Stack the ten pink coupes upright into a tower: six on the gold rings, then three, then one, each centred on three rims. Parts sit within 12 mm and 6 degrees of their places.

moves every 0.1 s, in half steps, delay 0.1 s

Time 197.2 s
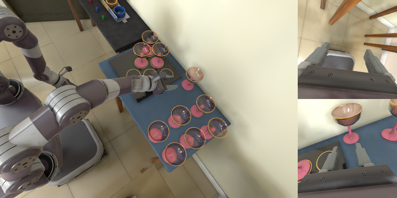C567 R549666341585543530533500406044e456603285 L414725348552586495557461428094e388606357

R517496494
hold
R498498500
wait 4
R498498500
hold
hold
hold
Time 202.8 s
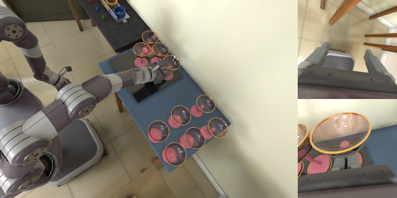C567 R544669361578542546551500414021e456610291 L413725348552586495557461428094e388606357

hold
hold
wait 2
R481494488
R464488476
R455484468500504500500
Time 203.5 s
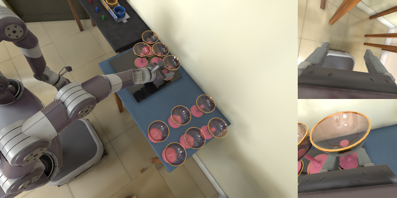C567 R540668359578542546551499414044e453607289 L414725349552586495557461428094e388606357

R452486459500508500500
R449490443500516500500
R451490425502522502500
R454492413500524502500
R459496406500526500500
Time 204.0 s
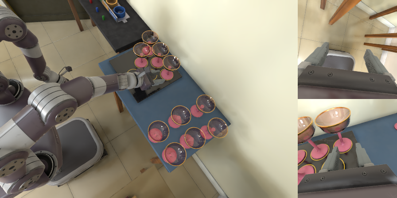C567 R527665342584542534537501407044e443596282 L414725348552586495557461428094e388606357

R463500404500526500500
R465500402498526500500
R468500398498526500500
R468500398500526500500
R467500400500528500500
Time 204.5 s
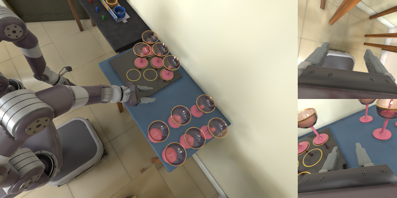C567 R518665318589542516518501402044e435589273 L414725348552586495557461428094e388606357

R467500400498528500500
R467500400498526500500
R469500403500526500500
R472500413500524502500
R475498427498520502500
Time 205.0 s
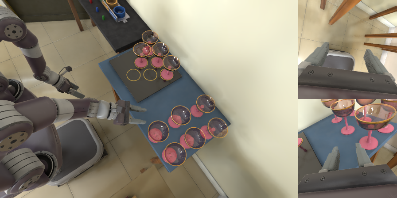C567 R509666292591542495494501400044e429585264 L414725348552586495557461428094e388606357

R481498446498516500500
R486498460500512500500
R492500477
hold
hold
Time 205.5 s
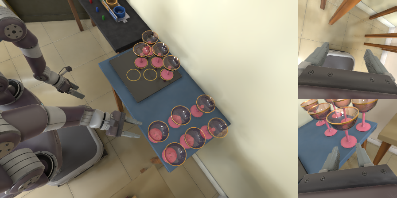C567 R505666281589543486485501401044e427584261 L414725348552586495557461428094e388606357

hold
hold
R518502496
R539506494500502498500
R555512491
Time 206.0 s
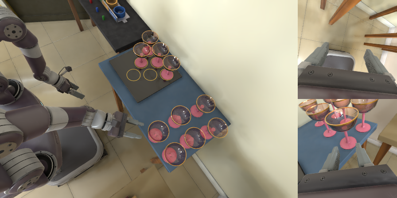C567 R510666281589542485484500401044e429585262 L413725348552586495557461428094e388606357

R563516490
R561516490
R553512491
R539506494
R525502494
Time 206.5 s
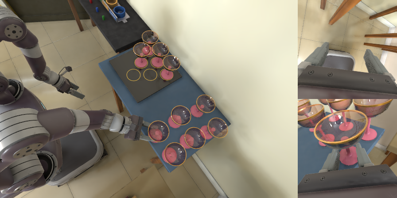C567 R526671278590542485483500401044e439590264 L414725348552586495557461428094e388606357

R512500497
hold
hold
R498498500500500500463
hold
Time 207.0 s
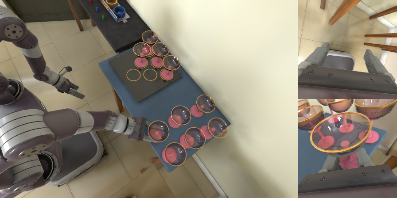C567 R527671278590542485483500401035e440591264 L414725348552586495557461428094e388606357

hold
hold
hold
R498498498500500500497
R498498498500500500504
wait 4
R500484500
R498468502500498500500
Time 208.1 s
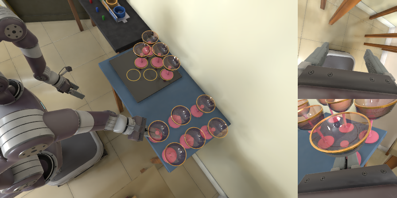C567 R527670278589542485484500401009e440590264 L414725348551586495557461428094e388606357

R491460511500494500500
R488456523500490500500
R484458539500486500500
R481462556500482498500
R479470574500478500500
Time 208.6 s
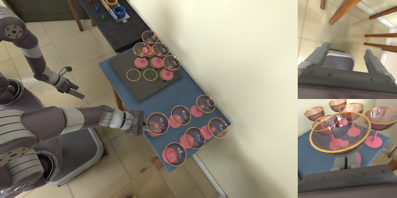C567 R523659287591542495494500400009e433584262 L414725348551586495557461428094e388606357

R481478589500476500500
R483488595502476500500
R485496599502476500500
R488500601502474500500
R490504602500474500500
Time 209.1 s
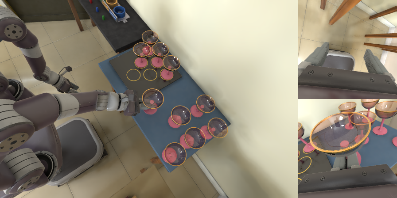C567 R519657313589542515516500401009e433585268 L414725348551586495557461428094e388606357

R492504602500474498500
R494504600502474498500
R495504598502474500500
R495504592502474500500
R494504582500476500500
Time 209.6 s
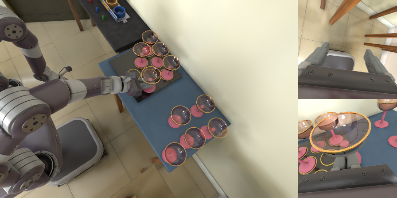C567 R518658341583542536539500408009e436590278 L414725349551586495557461428094e388606357

R496504568500482500500
R497504550502486500500
R497502534502490500500
R498500518
hold
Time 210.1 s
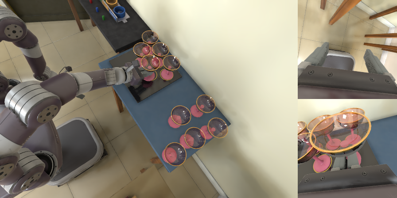C567 R517660354579542545549500413009e439594283 L414725348552586495557461428094e388606357

hold
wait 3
R500498496
hold
hold
hold
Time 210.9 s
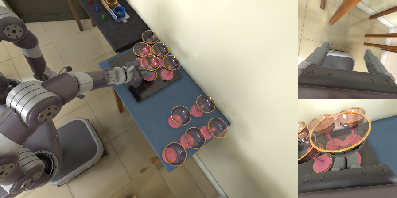C567 R518660354579542545549500413009e439594283 L414725348552586495557461428094e388606357

R505506513
R512514523
R514518525500498498500
R510520521
R505522513500500500500
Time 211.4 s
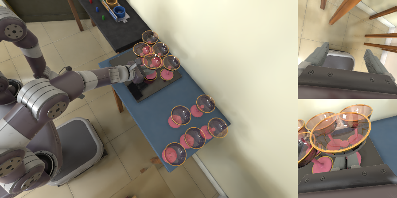C567 R521664359579542545550500413009e442599288 L414725349552586495557461428094e388606357

R502524504
R500518500
R500510498
R498506498
R498502498500500500535
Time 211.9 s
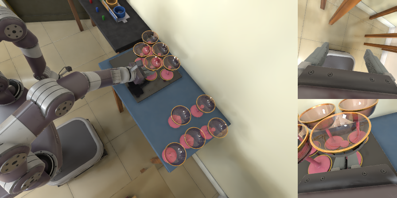C567 R521669360579542545550500413009e443602289 L414725348552586495557461428094e388606357

R498500498
hold
hold
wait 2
R481494488
R464488476
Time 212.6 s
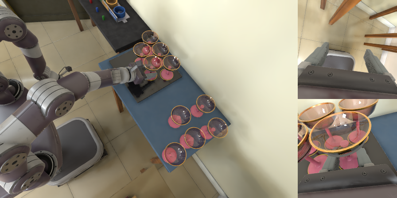C567 R519669359579542545550500413044e442601289 L414725349551586495557461428094e388606357

R459484470500502498500
R459486464500506500500
R467488447500512500500
R475490427500518500500
R486492410500522500500
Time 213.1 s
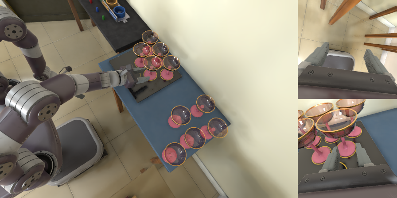C567 R510666348582542540544500410044e434594281 L414725349552586495557461428094e388606357

R498494397500526500500
R506496390500526500500
R513498389500526500500
R516500391498526500500
R518500391498526500500
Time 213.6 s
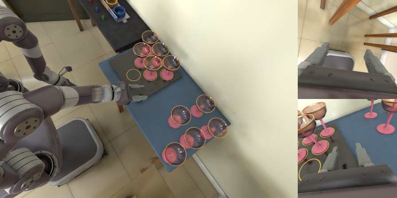C567 R511665320588542521523500403044e431589271 L414725348552586495557461428094e388606357

R521498389500528500500
R520500391500528500500
R518500393500526500500
R518498391500526500500
R517498389498528500500
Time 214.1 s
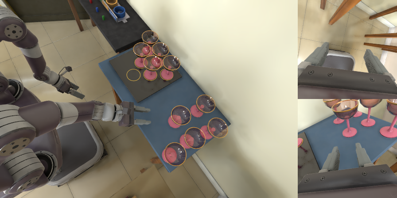C567 R516666291591542500500500400044e432587262 L414725348552586495557461428094e388606357

R516498393498526500500
R515498405500524500500
R512500421500520500500
R508498438500516500500
R506498454500512500500
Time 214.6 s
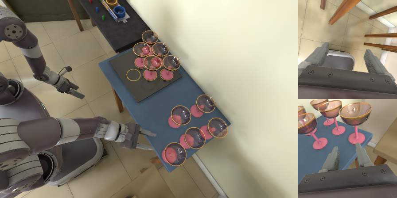C567 R521666266589542481479500402044e432586256 L414725348552586495557461428094e388606357

R502498476
hold
hold
Re536478520
R500500498
hold
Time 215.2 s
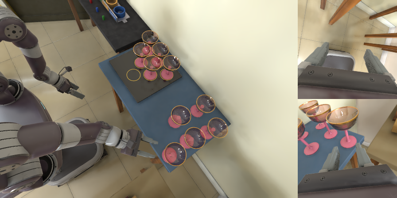C567 R521666261588542478476500403044e433586256 L414725348552586495557461428094e388606357

R508500497
R527504493e526504506
R545510488500502500500e541510508
R560516484e550520507
R562516484e546524502
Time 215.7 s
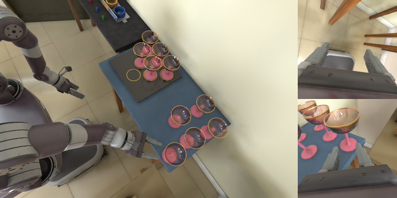C567 R529668260588543477475500403044e441589257 L414725348552586495557461428094e388606357

R556512485500500498500e540524498
R545508488e532522497
R531506491e522516498
R519502494e512510497
hold
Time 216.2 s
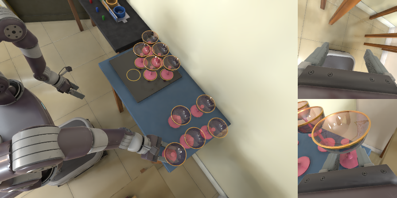C567 R542671256588542477474500403044e449594256 L414725348551586495557461428094e388606357

hold
R496498500500500500463
hold
hold
hold
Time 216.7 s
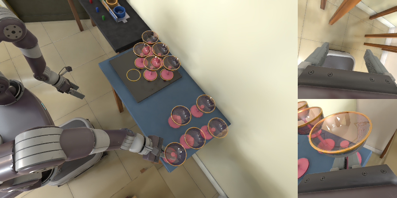C567 R542671256588542477475500403009e449594256 L414725348551586495557461428094e388606357

hold
R498498500500500500497
R500498500500500500504
hold
R498498498
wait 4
R498498500
R498498502
hold
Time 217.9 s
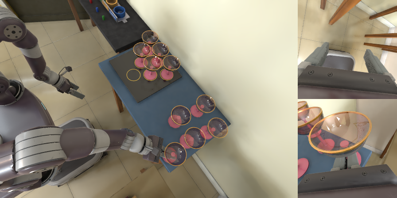C567 R543671256588542477475500403009e449594256 L414725348551586495557461428094e388606357

hold
hold
R496482500
R494466499
R486458503500498500500
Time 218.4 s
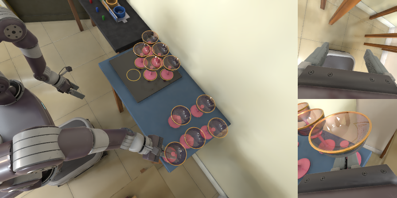C567 R542668256588542477475500403009e447592256 L414725348551586495557461428094e388606357

R475456510500496500500
R464460523500492500500
R456462538500490498500
R450468558502488498500
R449476573502486500500
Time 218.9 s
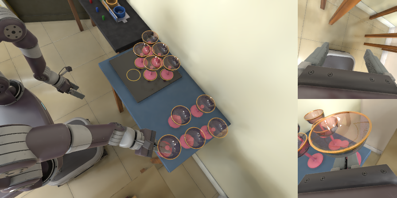C567 R532658265590542484482500402009e436584255 L414725348551586495557461428094e388606357

R452486586500486500500
R453492592500484500500
R457498592500484500500
R459500595500484500500
R461504597500482500500
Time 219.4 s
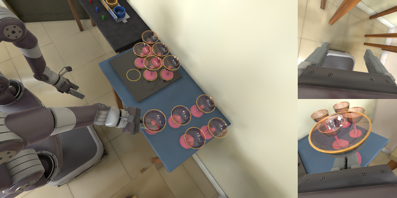C567 R519656290591542496496500400009e430582261 L414725348551586495557461428094e388606357

R461504597502482500500
R459504597502482500500
R459504597500482500500
R459504597500482500500
R457504594502482500500
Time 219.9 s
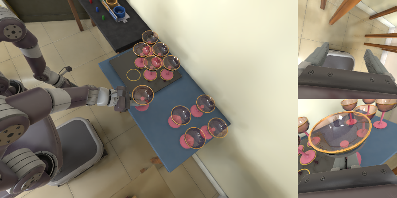C567 R508658317590542511512500401009e428584271 L414725348551586495557461428094e388606357

R457502594502480500500
R455500594500480500500
R457500592500480500500
R459500591502482500500
R466500581502484500500
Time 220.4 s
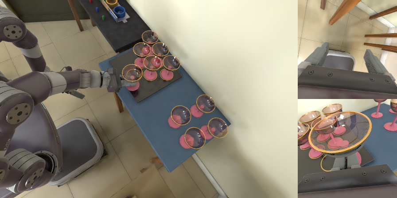C567 R497659343587542526529500404009e426588281 L414725349551586495557461428094e388606357

R473502568500488500500
R481502550500490500500
R486500537
R492500519502496500500
hold
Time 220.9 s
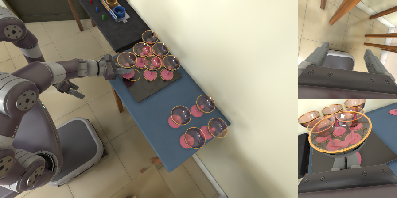C567 R492660356585543532536500407009e425590287 L414725349552586495557461428094e388606357

hold
hold
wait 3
R500498496
hold
hold
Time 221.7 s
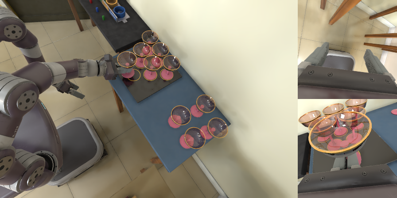C567 R492660355584542533536500407009e425590287 L414725349552586495557461428094e388606357

hold
R512506503
R525514508500502498500
R527518511
R523520508
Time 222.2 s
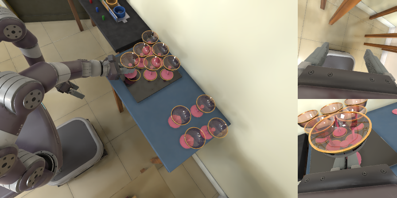C567 R497663357585542532535500406009e428594290 L414725349552586495557461428094e388606357

R514524503
R506526501
R500520500
R498514498
hold
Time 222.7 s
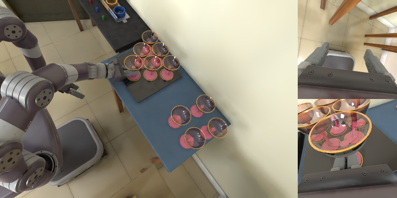C567 R499669358585542532535500406009e430598292 L414725349552586495557461428094e388606357

R500502498498500500535
R500502498
hold
hold
hold
hold
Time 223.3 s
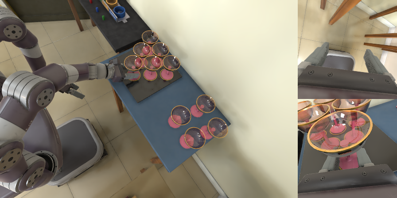C567 R499670358585542532535499406044e430598293 L413725349552586495557461428094e388606357

R481492490502500500500
R462488482
R454488476
R458488472500502502500
R470490459500504502500
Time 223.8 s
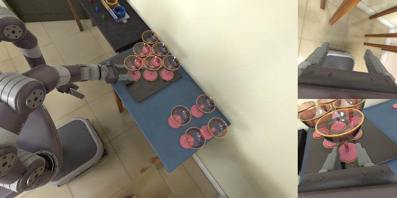C567 R490667354585542532535500406044e425594289 L413725348552586495557461428094e388606357

R481494446500506500500
R496494433500508500500
R515498425500510500500
R536502417500512500500
R553502413500512500500
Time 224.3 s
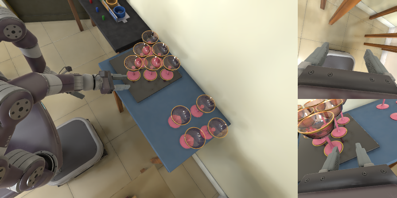C567 R492667335587542526528501404044e424590279 L413725348552586495557461428094e388606357

R564500414500512502500
R570500416500514502500
R572498420500514500500
R574496423498514498500
R574494423500514500500
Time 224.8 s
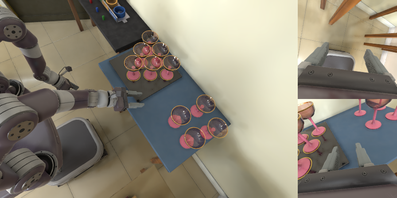C567 R513667311589542515516500401044e432589270 L414725348552586495557461428094e388606357

R572494424500514500500
R563494430500512500500
R552496441500510500500
R540496456500508498500
R529498467498506498500
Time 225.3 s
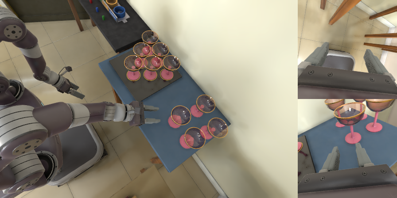C567 R528666296590542507507501400044e438590265 L414725348552586495557461428094e388606357

R516498481
R503498494500502500500
hold
hold
hold
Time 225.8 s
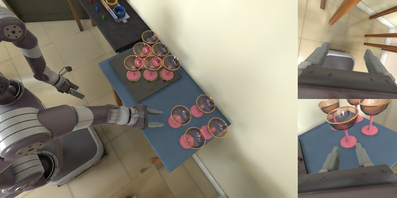C567 R530666295590542505506500400044e439590265 L414725348552586495557461428094e388606357

hold
R518502500
R538506500
R556512501
R564514504
R562514502
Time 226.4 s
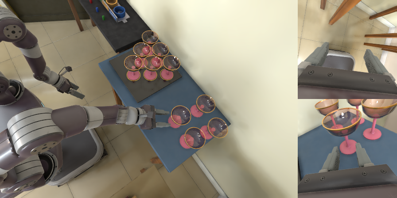C567 R543669295590543505506500400044e447595267 L414725348552586495557461428094e388606357

R552510501
R538506502
R526502502
R514500499
hold
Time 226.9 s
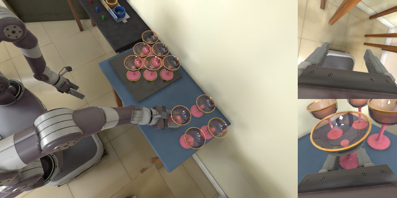C567 R551671296590542505506500400044e454599268 L414725348552586495557461428094e388606357

hold
R498496500500500500463
R498498500
hold
hold
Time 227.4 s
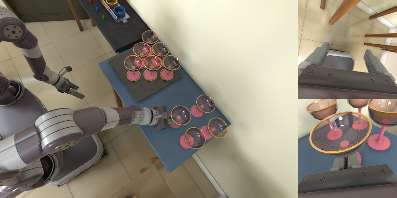C567 R551671296590542505506500400009e454599268 L414725348552586495557461428094e388606357

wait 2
R498482500500500500497
R498464502
R495448514500498498500
R490442525500494500500
R484436545502492500500
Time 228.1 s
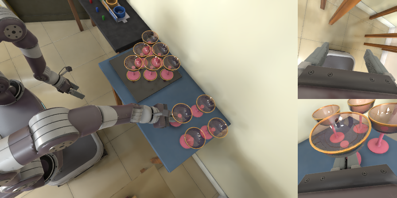C567 R550661299590542507508500400009e450594267 L414725348551586495557461428094e388606357

R476434562502492500500
R471438572500492500500
R470444578500490500500
R470450580500490498500
R470450584500490498500
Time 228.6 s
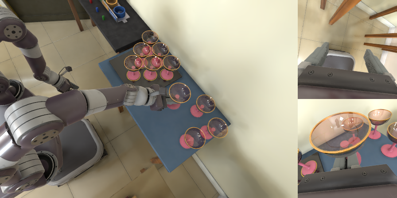C567 R544647317589543514516501401009e444586272 L414725348551586495557461428094e388606357

R468452583500490500500
R468454583500490500500
R468456583500488500500
R468460585502488500500
R468470585502490498500
